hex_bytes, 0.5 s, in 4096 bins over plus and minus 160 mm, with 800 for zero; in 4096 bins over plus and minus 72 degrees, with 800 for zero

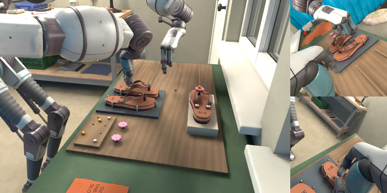R -68 380 839, -1 100 -1, -15 1 99, 0, tips 24 45 133, 27 69 136, 9 55 79. L 104 363 980, 0 100 -1, 35 1 93, 47, tips 21 -12 154, 21 -104 155, 9 -54 93. Base. Camera 464, 0 47 88, 100 0 0

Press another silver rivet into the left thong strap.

7C68908628038037BEFFF80080080080080080080080080080080080080080080099B800800800800800800800800800800800800
